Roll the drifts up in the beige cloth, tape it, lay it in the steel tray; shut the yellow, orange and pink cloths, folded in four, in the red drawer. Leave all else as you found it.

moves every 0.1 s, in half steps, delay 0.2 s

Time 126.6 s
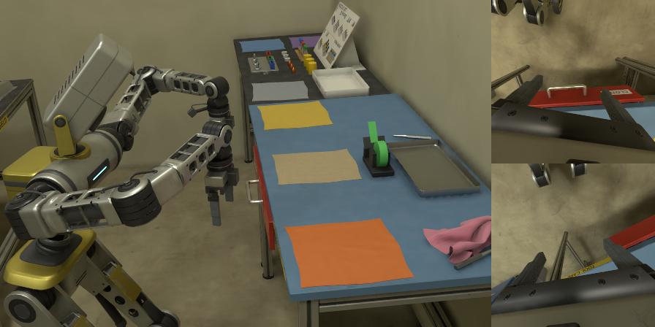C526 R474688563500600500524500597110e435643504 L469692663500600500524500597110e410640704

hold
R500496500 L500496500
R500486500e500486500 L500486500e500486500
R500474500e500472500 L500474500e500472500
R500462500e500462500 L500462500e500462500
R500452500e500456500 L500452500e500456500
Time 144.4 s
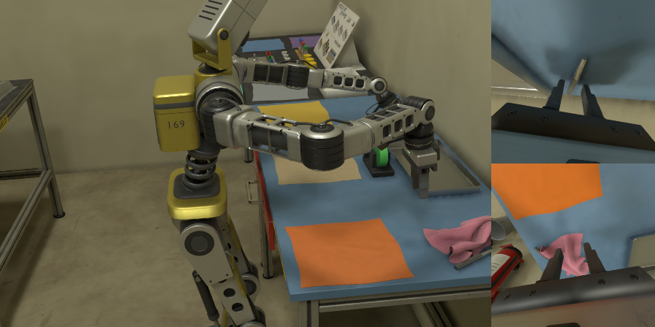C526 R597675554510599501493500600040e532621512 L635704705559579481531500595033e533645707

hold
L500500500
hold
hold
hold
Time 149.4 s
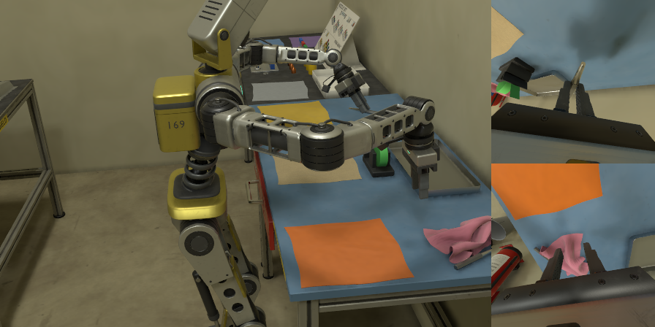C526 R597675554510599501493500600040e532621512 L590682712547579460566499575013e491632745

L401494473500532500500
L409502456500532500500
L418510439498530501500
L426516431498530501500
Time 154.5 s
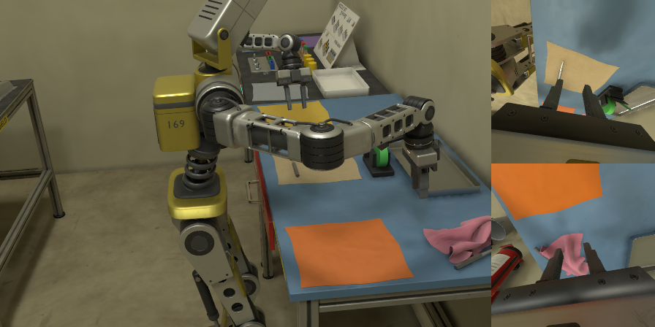C526 R597675554510599501493500600040e532621512 L533669693507591458599500516039e465623749

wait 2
R501500502502502499500
R499500507504504500500
R497500512507508501500
R495500518514512502500
R496500524519516502500e496500495
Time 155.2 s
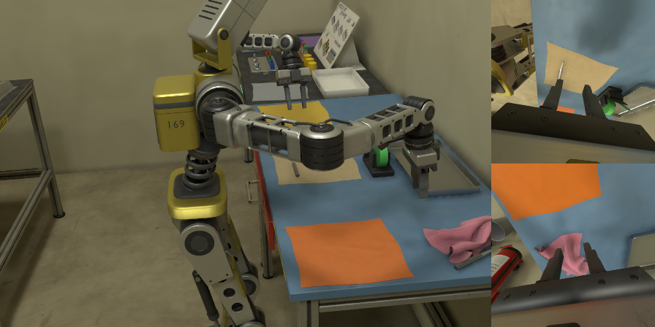C526 R597675554511599502494498600040e532621512 L533669693507591458599500516039e465623749

R495498531523520502500e496496495
R494494538527526505500e496498495
R492492544532530507500e492502493
R493488547537534509500e491504491
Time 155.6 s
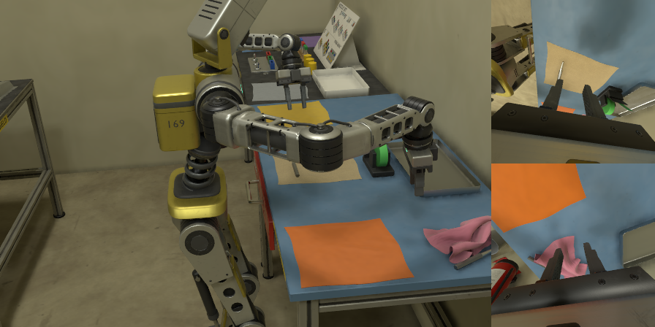C526 R596675560510598516508483598040e531621511 L533669693506591458599500516039e465623749

R493482552541540512500e491504491
R493474556543544517500e489502490
R495468555548548522500e488508488
R499458555552552526500e486504489
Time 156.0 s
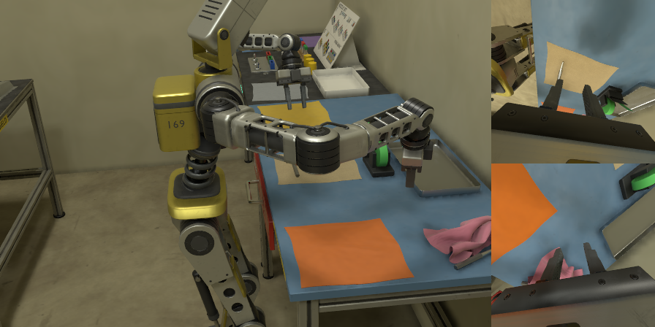C526 R594671571510591540536459584040e529622509 L533669693507591458599500516039e465623749

R501450555555554532500e485504487
R505442548558558539500e482506486
R509432542563560545500e479506483
R516426534567560553500e480508485
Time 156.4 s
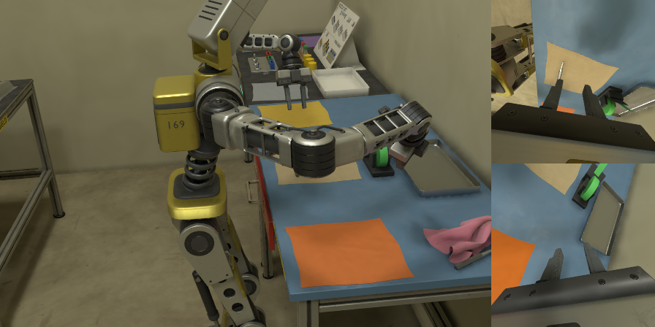C526 R594663581512576564568446550040e527623507 L533669693506591458599500516039e465623749

R523422525567560559500e482506489
R527422516568558565500e485506487
R529424506571554571500e485504487
R534430497573550576500e486506489
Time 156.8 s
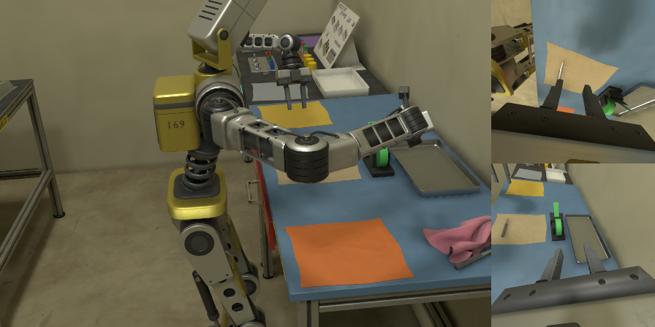C526 R597648589523545586595470490040e523624504 L533669693507591458599500516039e465623749

R538438491575548580500e489504490
R538446487577544583500
R539456480578538587500
R539468475579534589500
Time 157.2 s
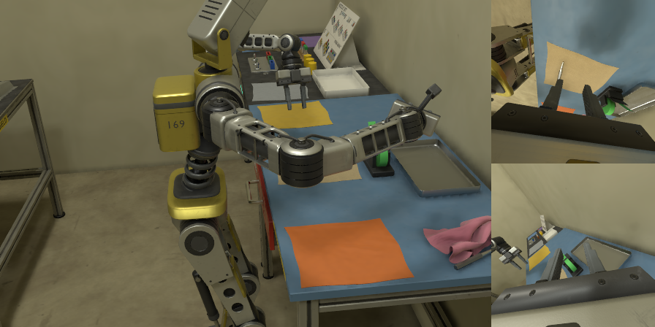C526 R604633589541516590581538456040e520624502 L533669693506591458599500516039e465623749

R542480472580534591500
R540492468583532592500
R536504468584530591500
R532514470584530589500
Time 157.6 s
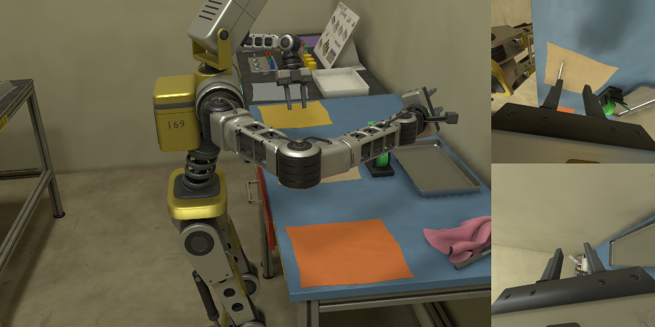C526 R614625583563499578515598489040e519625501 L533669693507591458599500516039e465623749

R528522476583528587500
R521530484581524584500
R514534493579522580500e506506504
R509538500578524578500e510504507
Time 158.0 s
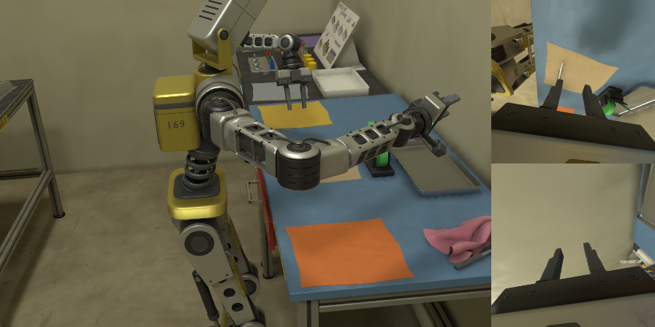C526 R621629577578503562457575550040e519626501 L533669693507591458599500516039e465623749

R509544505576526577500
R512560501571532581500
R519582489560542585500
R523596469536546576500
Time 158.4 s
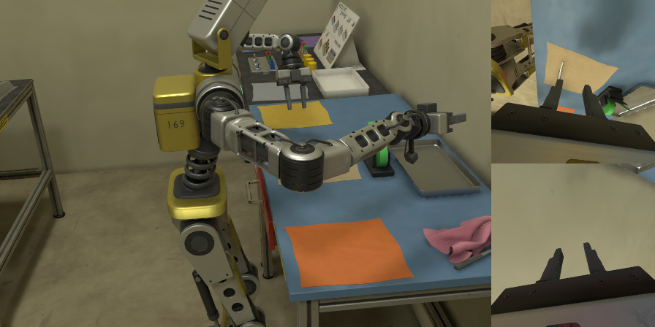C526 R623636577583515554444514582040e521627502 L533669693507591458599500516039e465623749

R523600454508542565500
R515598447489534556500
R502590448482526551500
R489582452479520550500e529508528
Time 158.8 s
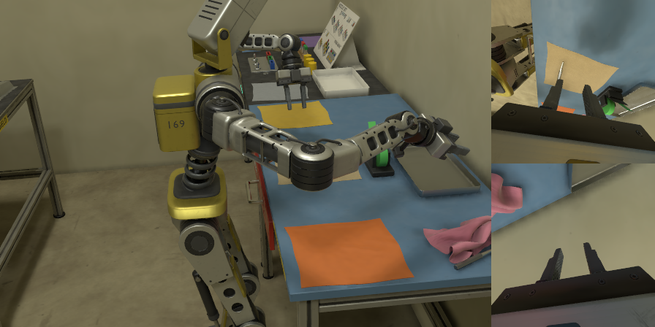C526 R628658570578553533484466593040e529629509 L533669693507591458599500516039e465623749

R477572460481514549500e526510528
R470564468483510548500e523504527
R463554473485508544500e520504524
R459546479486504542500e520504524
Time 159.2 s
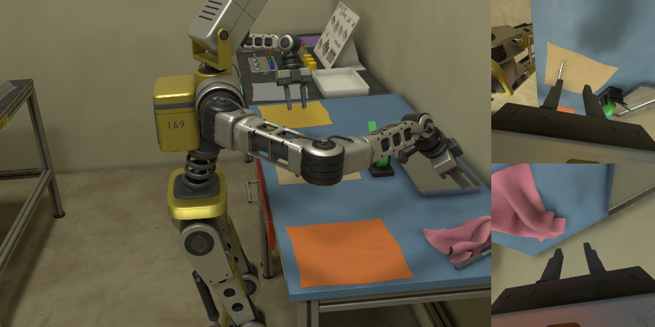C526 R625675561556582514508478597040e534630514 L533669693506591458599500516039e465623749

R459538484488502541500e518506525
R461528487491498537500
R461522492493496532500
R466516494493496528500
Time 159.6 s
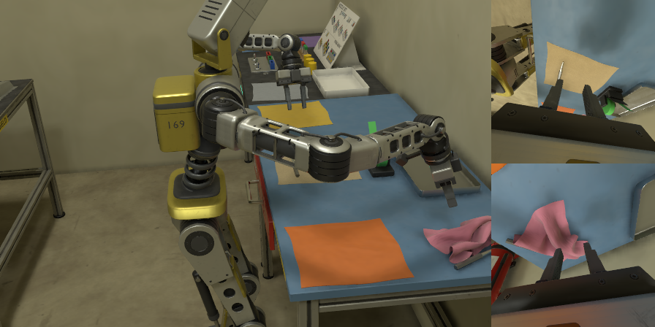C526 R616685556529596504515491598040e538631519 L533669693507591458599500516039e465623749

R471510494496496524500
R474508497497496521500
R479506497498496519500
R484504499498496514500
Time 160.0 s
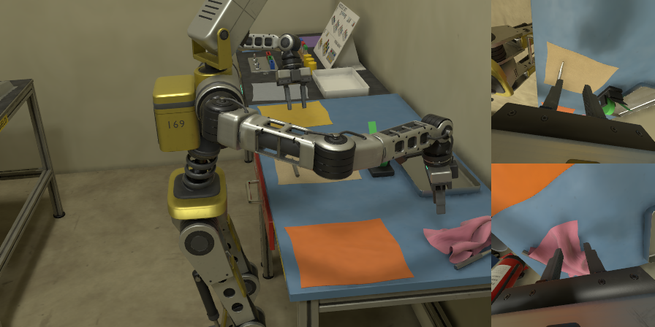C526 R609688555509600501513498599040e540631522 L533669693506591458599500516039e465623749

R488502499500498509500
hold
hold
hold
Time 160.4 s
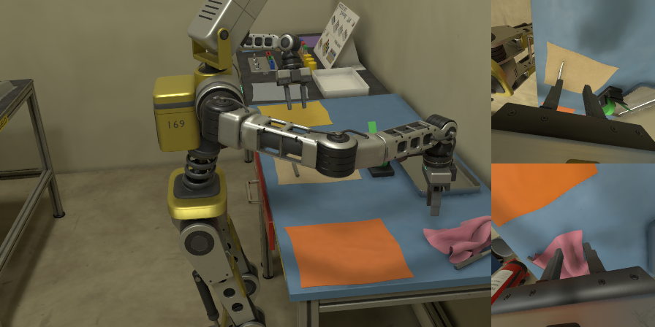C526 R606688555501600500511500599040e541631524 L533669693506591458599500516039e465623749

R500510500500502500500
R500522500500504500497
R500534500500506500500
R500540500500508500500
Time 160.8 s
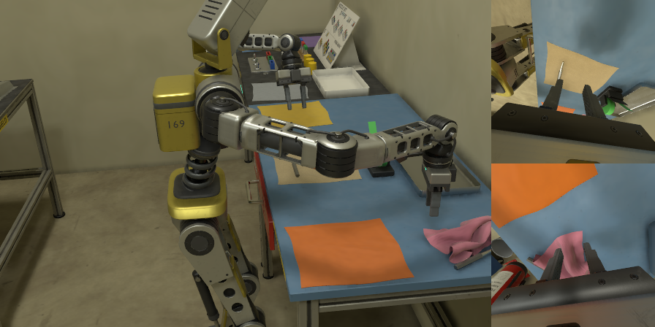C526 R606690555500600500512500599040e541632524 L533669693507591458599500516039e465623749

R498544501500508500500
R498542501500508500500
R500542500500508500500
R500542500500506500500
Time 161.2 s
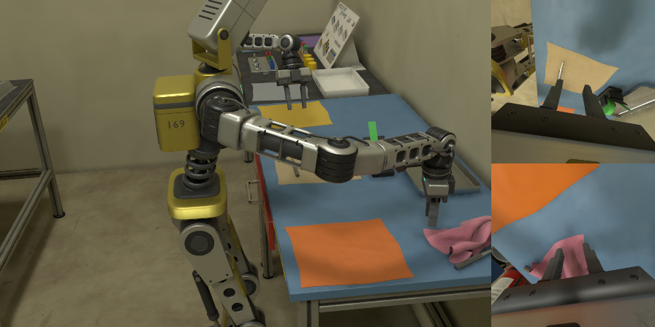C526 R606699555500600500517500599037e541636525 L533669693507591458599500516039e465623749

R500534500
R499524498
R500512500
R500506500500500500497
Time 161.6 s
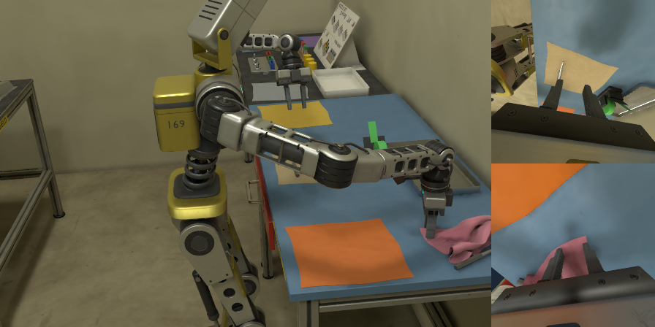C526 R606706555500600500521500598037e541640526 L533669693506591458599500516039e465623749

hold
hold
hold
hold
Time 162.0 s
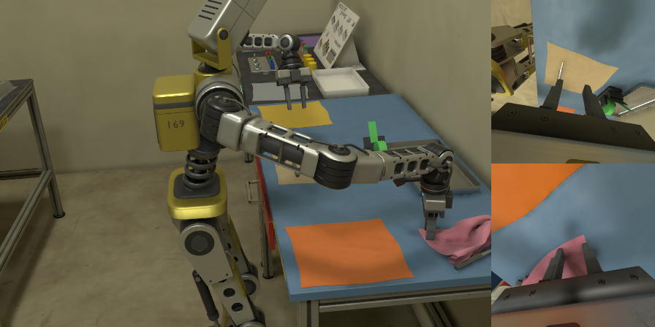C526 R606707555500600500521500598034e541640526 L533669693507591458599500516039e465623749

hold
R500506500500500500495
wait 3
R497506499500500500493
hold
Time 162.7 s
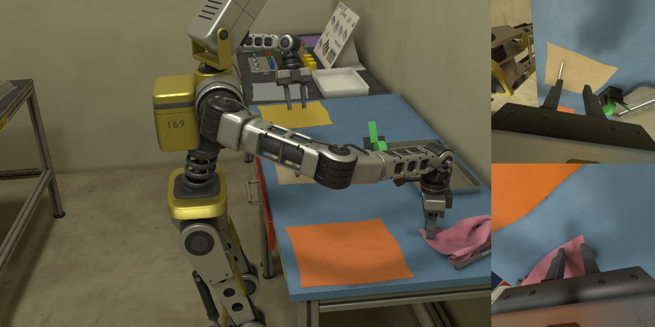C526 R606707555500600500521500598030e541640526 L533669693507591458599500516039e465623749

hold
hold
R500506500498500501494
hold
hold
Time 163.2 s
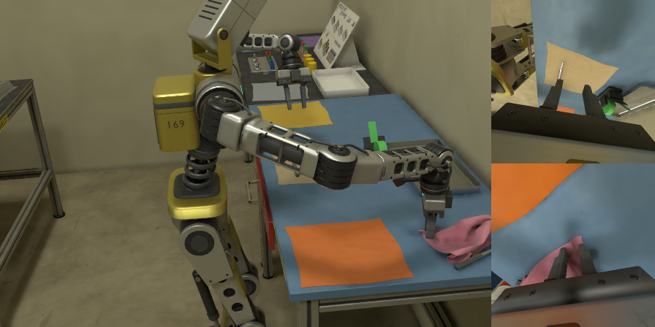C526 R606707555501600500521500598023e540640526 L533669693507591458599500516039e465623749

hold
R497506499501500502494
hold
hold
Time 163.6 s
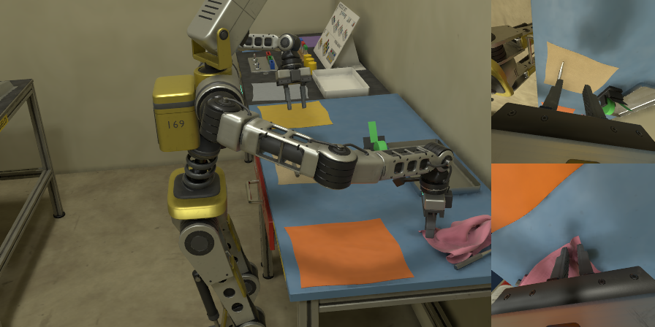C526 R606707555500600500521500598011e541640526 L533669693507591458599500516039e465623749

hold
R499506498500500500496
hold
R500506500500500500503
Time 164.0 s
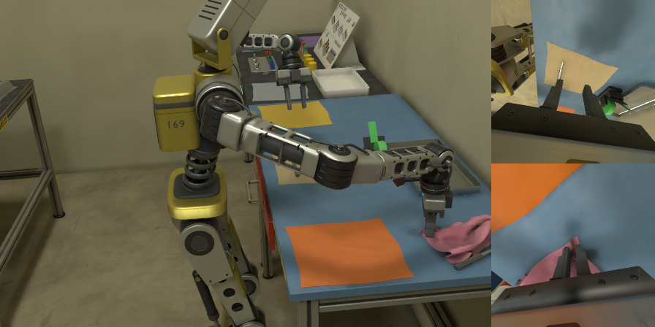C526 R606707555500600500521500598005e541640526 L533669693507591458599500516039e465623749

hold
R499506498500498500495
hold
hold
hold
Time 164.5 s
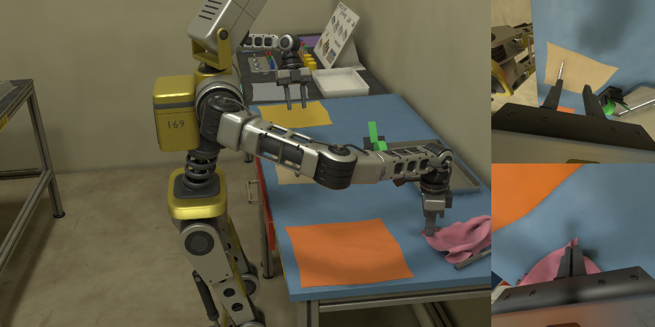C526 R606707555501600500521500598003e540640526 L533669693507591458599500516039e465623749

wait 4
R503490496 L503500496497502499503
R506474495 L506498493496502500504
R512452492 L506498489493500499500
R511440490 L506496489491500500500
R511436490 L507496486491500500500
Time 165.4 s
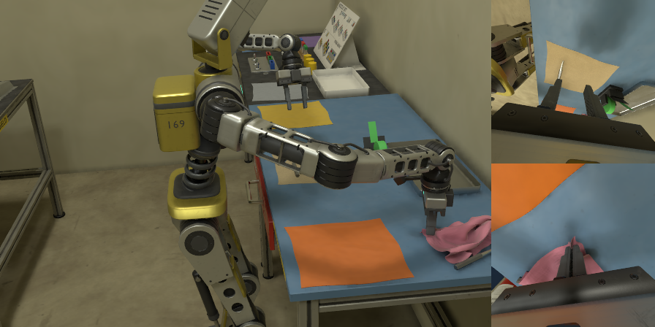C526 R606704554500600500520500598003e541639526 L533669692506590457599500515043e466623749

R509438491 L508496485490502498503
R504436494501494502500e504468498 L507496486490502498500
R498434496499490503500e501464497 L507496486491500500500
R495436498498488501500 L507496486491500500500
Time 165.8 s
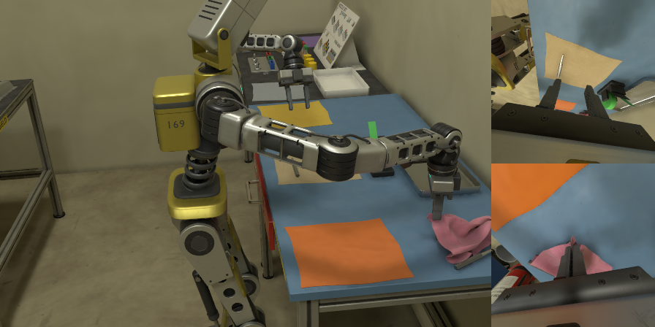C526 R609690552500600500520500598003e542632525 L535668689507586450599500514046e467623749

R494436501500486500500 L507496486490502498500
R494436501500486500500 L507496488490502498500
R494436501500488500500 L507496488491500500504
R494436501500488500500 L507496486491500500500
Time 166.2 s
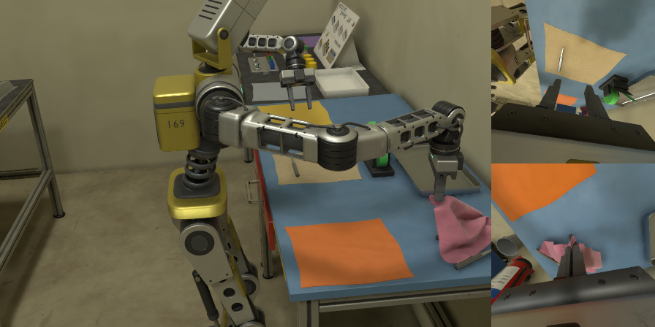C526 R608677552500600500512500599003e541627524 L536667686507583445599501514046e468624749

R494436501500486500500 L507496486490502498500
R486438504500480500500 L507496486490502498500
R477440508500474500500 L507496486491500500503
R474442510500472500500e491472491 L507496486491500500500
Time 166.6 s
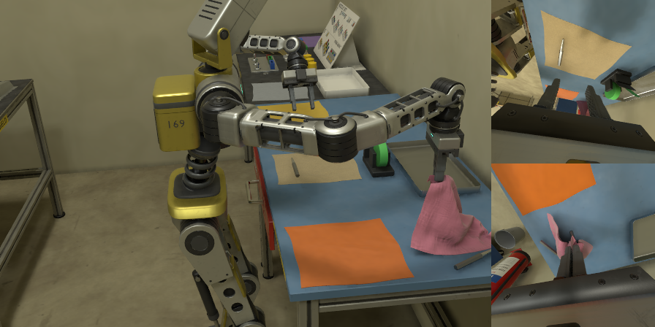C526 R607663552500600500502500600003e541621524 L538666683507579439599501513050e469624749

R474442510501472502500e493470494 L507496488492502497500
R474442510501472502500e494470496 L507496488490502498500
R474442510500472500500e491464495 L507496486491500500503
R474442510498472501500e485454496 L507496486491500500500
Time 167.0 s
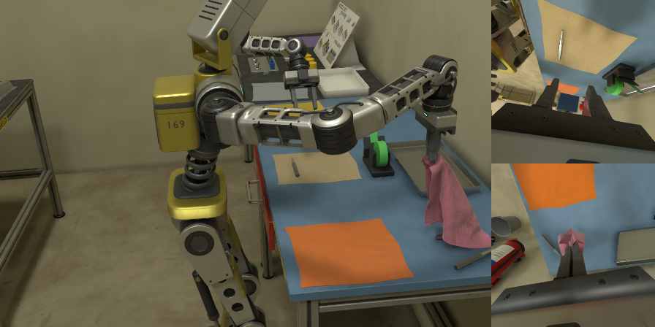C526 R601651554500600500482500598003e539616522 L539665680507575434599501512053e471625749

R474442510500472500500e483446497 L507494486491502500500
R472442511500472500500e484448499 L507496488490502498500
R472444511500472500500e482452500 L507496488490500498503
R467454515500470500500e481458498 L507496486491500500500
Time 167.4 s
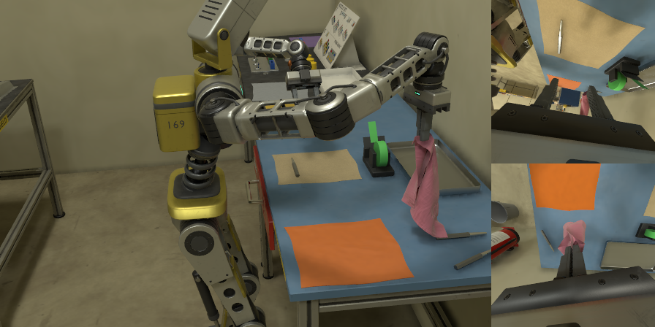C526 R595636556500600500460500592003e536604521 L541664677507569428599501511056e473626749

R465464519501468502500e480464496 L505496487491502500500
R463468520501466502500e480470496 L507496486490502498500
R461468520500466500500e481470498 L507494488490500498500
R461466520500468500500e481470498 L507494488491500500500
